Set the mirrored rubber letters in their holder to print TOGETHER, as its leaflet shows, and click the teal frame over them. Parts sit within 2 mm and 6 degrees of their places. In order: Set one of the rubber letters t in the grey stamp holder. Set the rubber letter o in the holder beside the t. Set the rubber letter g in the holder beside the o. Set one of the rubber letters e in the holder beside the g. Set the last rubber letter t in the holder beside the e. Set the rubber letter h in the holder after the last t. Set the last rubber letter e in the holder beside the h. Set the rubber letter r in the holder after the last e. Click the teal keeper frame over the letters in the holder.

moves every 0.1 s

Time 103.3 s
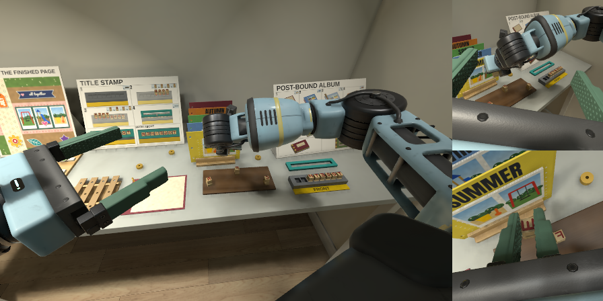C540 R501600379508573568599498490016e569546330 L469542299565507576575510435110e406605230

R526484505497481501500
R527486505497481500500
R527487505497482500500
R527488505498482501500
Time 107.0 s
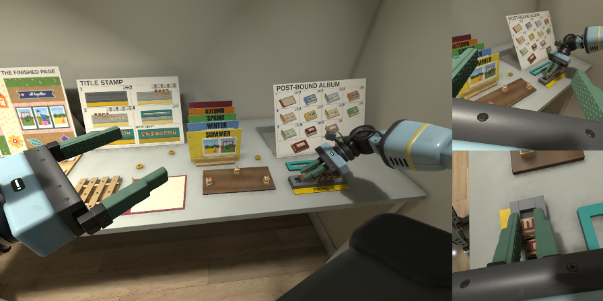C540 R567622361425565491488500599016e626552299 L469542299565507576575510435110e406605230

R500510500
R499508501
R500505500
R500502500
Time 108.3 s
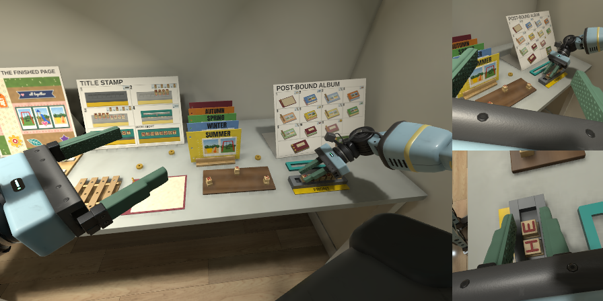C540 R567622361425565491488500599029e626553299 L469542299565507576575510435110e406605230

R500478500
R495480500
R488488499500499500500
R477493499500497500500
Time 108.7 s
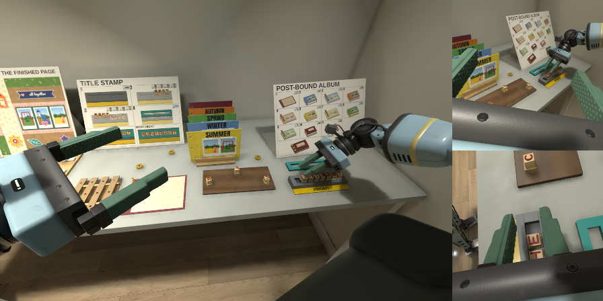C540 R563615361425565490487499599029e627551297 L469542299565507576575510435110e406605230

R467496499499496500500
R457497498499496500500
R450498498500495500500
R447498498500494500500
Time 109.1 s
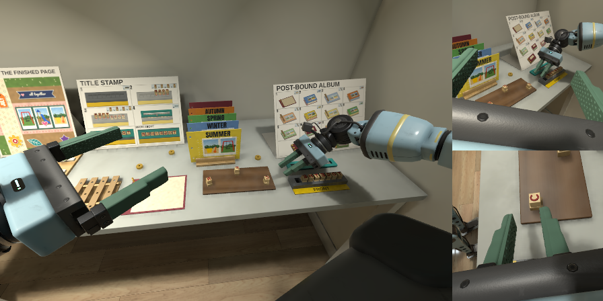C540 R547613361425565485481500598029e622553304 L469542299565507576575510435110e406605230

R446499498500494500500e476502523
R446499498500495499500
R446499498501495499500
R446501498501495499500
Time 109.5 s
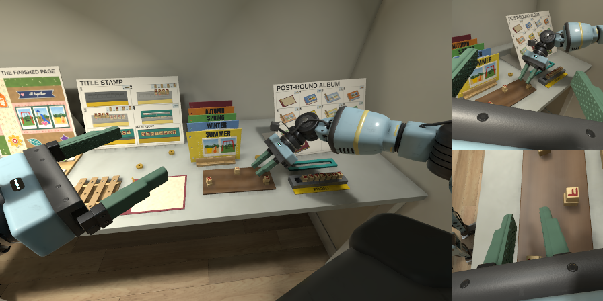C540 R520613359428566479471500596029e610554314 L469542299565507576575510435110e406605230

R447502498501495498500
R447503499501495498500
R447504499501495498500e457500521
R451505500501496497500
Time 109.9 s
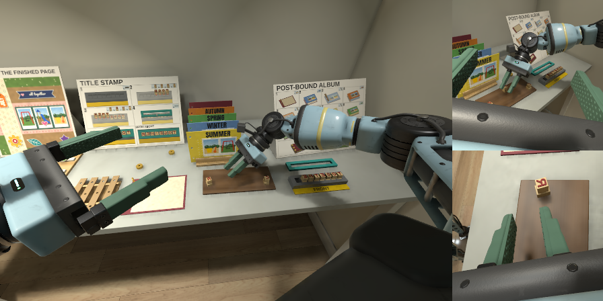C540 R497614359432569474464500593029e593556323 L469542299565507576575510435110e406605230

R458504501502496497500
R467505500501497497500
R477503501501498498500
R487502501
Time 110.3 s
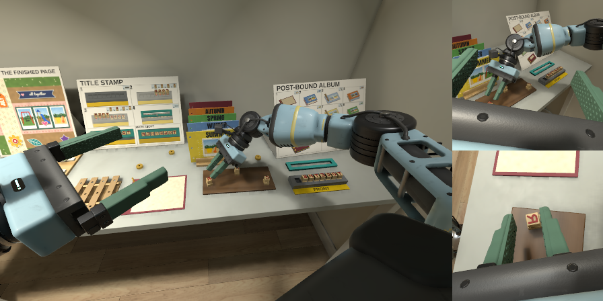C540 R484616359436572472460500592029e579556328 L469542299565507576575510435110e407605230

R495500500500499500500
hold
R500500500
hold
R498503500
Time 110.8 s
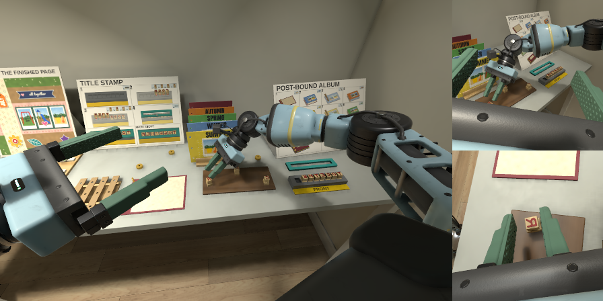C540 R484616359436572472460500591029e577557328 L469542299565507576575510435110e406605230

R496509499
R495514498500500499500
R496516499
R498515500
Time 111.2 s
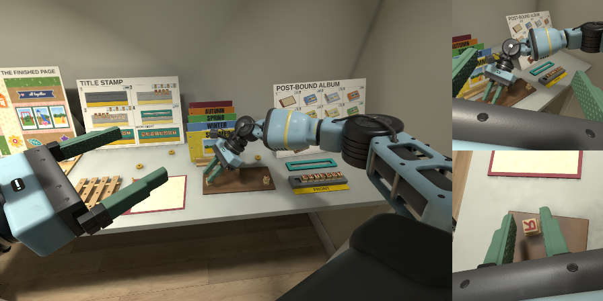C540 R482621359437572472460500591029e575559328 L469542299565507576575510435110e407605230

R499512499
R499506499
R500503500
hold
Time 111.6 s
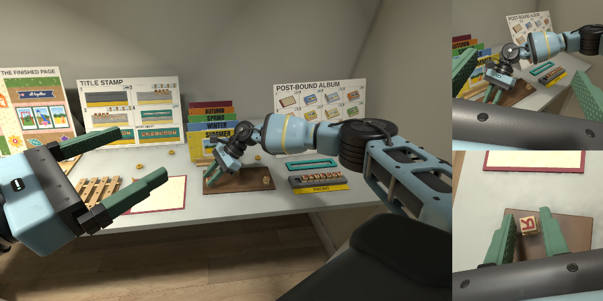C540 R481624358437572472460500591029e574561328 L469542299565507576575510435110e406605230

hold
R500499500500501500481
hold
hold
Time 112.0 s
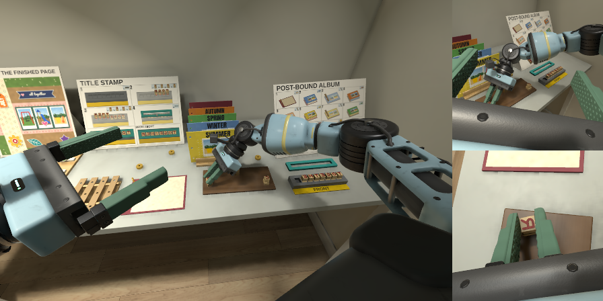C540 R482624358437572472460500592016e574561328 L469542299565507576575510435110e406605230

hold
R500496500
R500489500500500500493
R500483500
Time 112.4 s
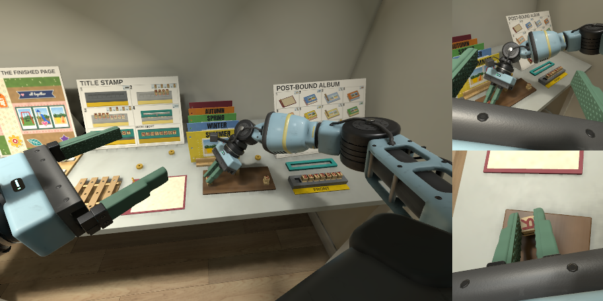C540 R482622358437572472460500592016e575560328 L469542299565507576575510435110e406605230

R500479500
R505480500
R512486500500501501500
R522491500500502502500
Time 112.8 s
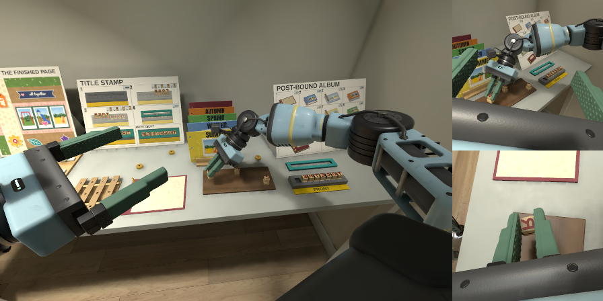C540 R484615358436572473461500592016e579556328 L469542299565507576575510435110e407605230

R532492499499503502500e532493492
R541493499499504502500e537492489
R547493500499505502500
R551494500499505502500
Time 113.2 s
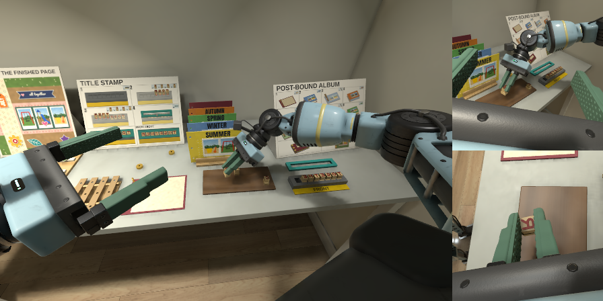C540 R498612358433570476466500594016e595553323 L469542299565507576575510435110e406605230

R553496501499505502500
R552497502499505502500
R552498502499505501500
R553501502500505500500
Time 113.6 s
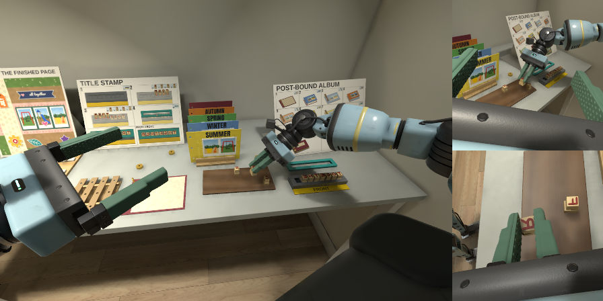C540 R523610359429568481475500597016e612553313 L469542299565507576575510435110e406605230

R553503503500505499500
R552506502500505498500
R551508502500506498500
R547510502500505498500
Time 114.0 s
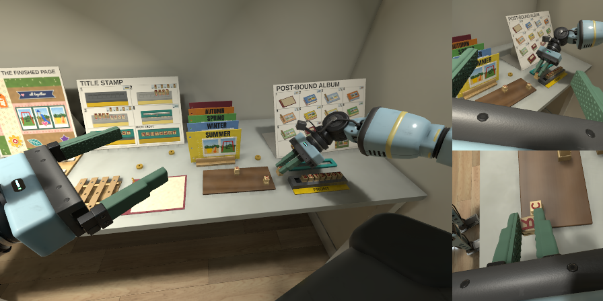C540 R546613360429569487483500598016e623552303 L469542299565507576575510435110e406605230

R540509502500504497500
R531507502500503497500
R522505501501503498500
R513504501
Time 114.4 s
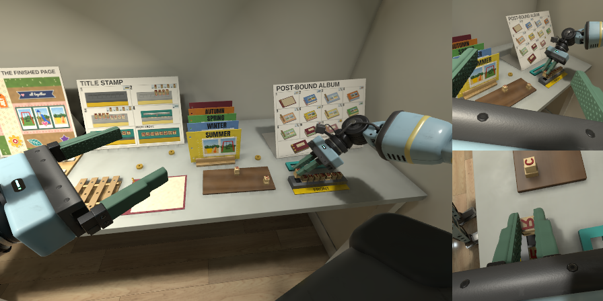C540 R559615361430571491487500599016e627551298 L469542299565507576575510435110e406605230

R506502500500501499500
hold
hold
R499505501
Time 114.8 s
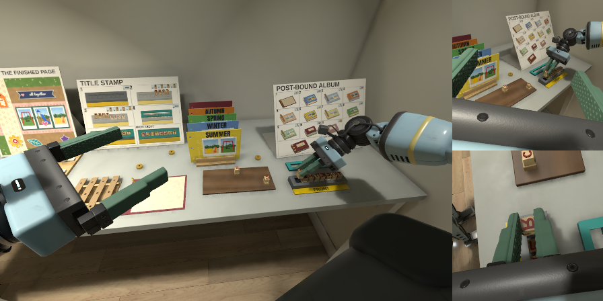C540 R562616361431572492489500599016e627551297 L469542299565507576575510435110e406605230

R499510501
R499512500
R500510500501500500500
R500510500
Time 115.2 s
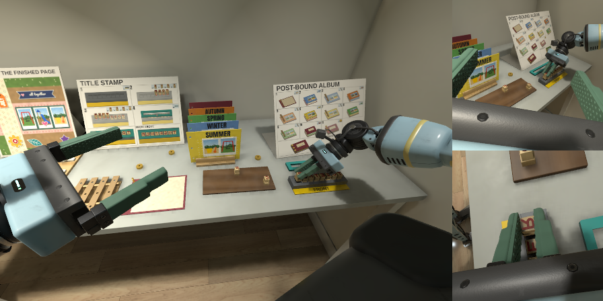C540 R561620361431572492489500599016e626552298 L469542299565507576575510435110e406605230

R500510500
R500509500
R500511500
R499505500
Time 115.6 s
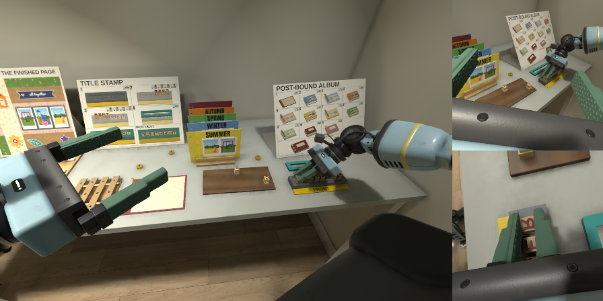C540 R562624361431572493489499599016e626553299 L469542299565507576575510435110e406605230

hold
hold
R499502500
R499502500500500500513
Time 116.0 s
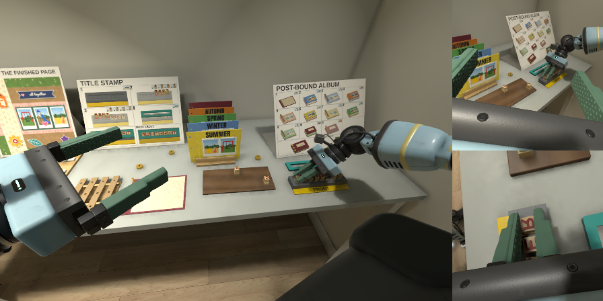C540 R562625361431572493489499599016e626553299 L469542299565507576575510435110e406605230

hold
hold
hold
R501498500
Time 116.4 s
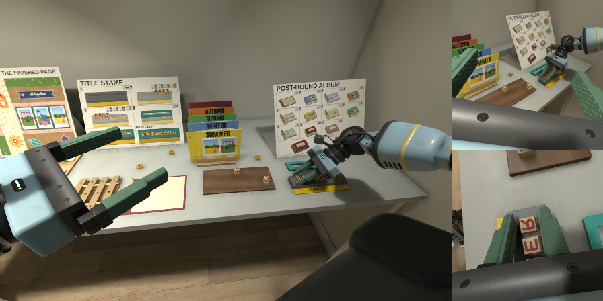C540 R561625361431572493489499599029e625553299 L469542299565507576575510435110e406605230

R501491500
R500484500
R500478501
R500477502499501500506
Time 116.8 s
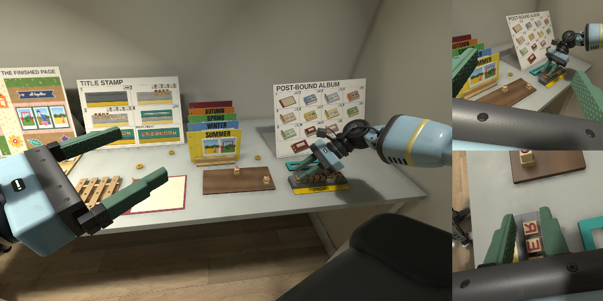C540 R562618361431572493489499599029e627552298 L469542299565507576575510435110e406605230

R500481506499505499500
R499487510500510499507
R500488514500514499500
R501487517500517499506
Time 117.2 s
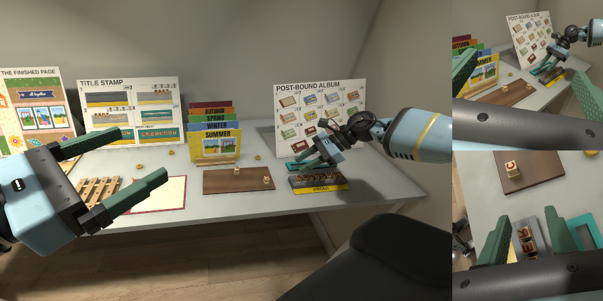C540 R561611366432573504505500600046e628550296 L469542299565507576575510435110e406605230

R501487520500519499500
R502489521499519499505
R504489522499519499500
R505489522499519499500
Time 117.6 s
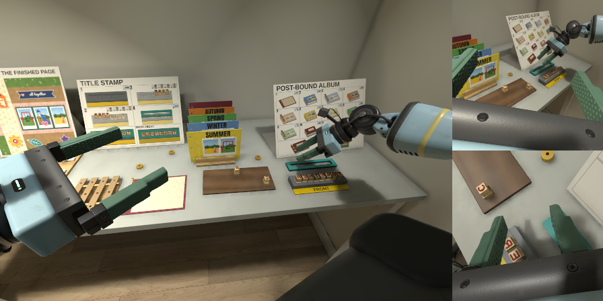C540 R562607374435574519530501595051e629549295 L469542299565507576575510435110e406605230

R506489522499520499500
R507489523500520499500
R509490523500519499500
R510490523499519499500
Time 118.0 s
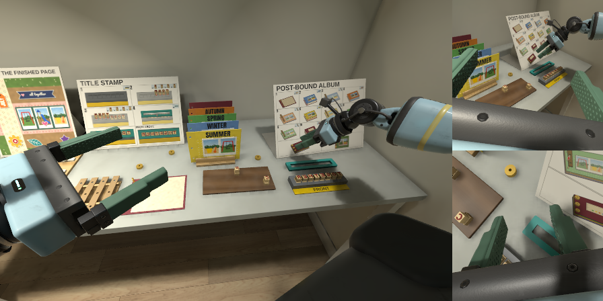C540 R566602385446575538559501581051e629548295 L469542299565507576575510435110e406605230

R512491523499520499500
R512491522500520500500
R513492521500520500500
R513493519500519500500
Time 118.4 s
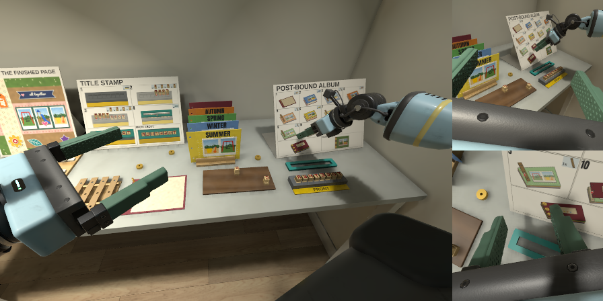C540 R571598394459576551580502560051e628548297 L469542299565507576575510435110e406605230

R514494517500519499500e497496505
R514494516500520499500e497496505
R514494514500520500500e497498505
R514498512500520500500e497499505
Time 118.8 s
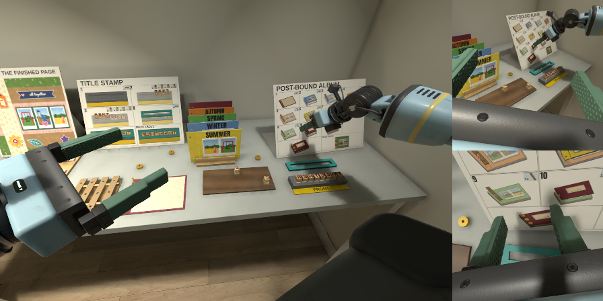C540 R577596401476576561594501535051e627547299 L469542299565507576575510435110e407605230

R514497510501520500500
R514498508501520500500
R513499506500519499500
R512500504500519499500
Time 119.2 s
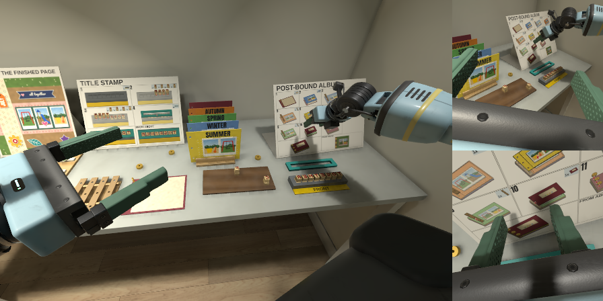C540 R583595404495575565600500507051e625547301 L469542299565507576575510435110e406605230

R511502502501520500500
R511503501501520500500
R509503500501519499500
R508504498501519499500
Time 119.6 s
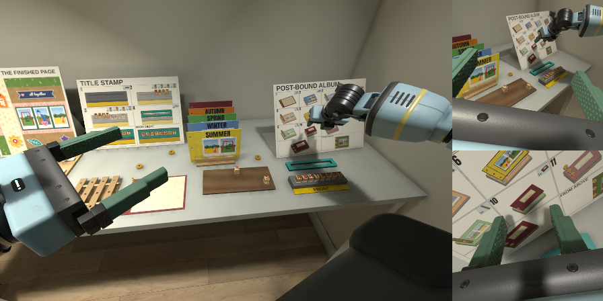C540 R587596404515574565598500478051e622547304 L469542299565507576575510435110e406605230

R508505496501520499500
R507506495501520499500
R506508494501519499500
R504509493501519499500
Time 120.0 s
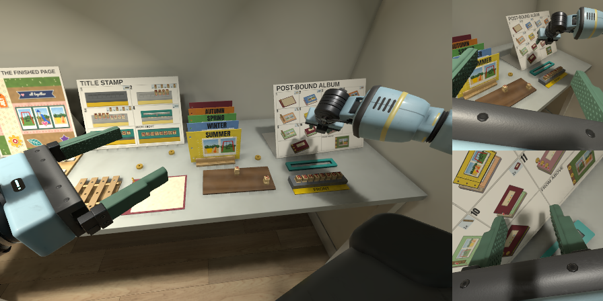C540 R590599402534573559587499451051e618548307 L469542299565507576575510435110e406605230

R503510491501520499500e487500512
R502511491501519499500
R501512490501519499500
R501514489501519499500
